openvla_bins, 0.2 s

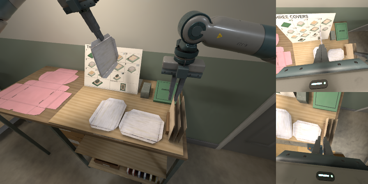R 148 21 469, 0 75 66, 97 15 -18, 12. L -171 -248 502, 27 53 80, 95 -1 -31, 0. Base. Camera 539, 0 -75 -66

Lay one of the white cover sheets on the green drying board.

128 128 128 128 128 128 25 166 123 128 127 131 124 0 128 128 128
